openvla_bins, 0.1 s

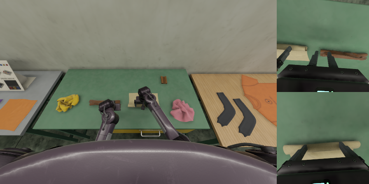R 38 117 793, 0 56 83, -100 0 0, 110. L -179 124 722, 0 21 98, -100 1 -1, 30. Base. Head 0 56. Camera 1643, 0 -56 -83

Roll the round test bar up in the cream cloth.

128 128 128 128 128 128 255 128 128 128 128 128 128 71 128 128 128 128 128
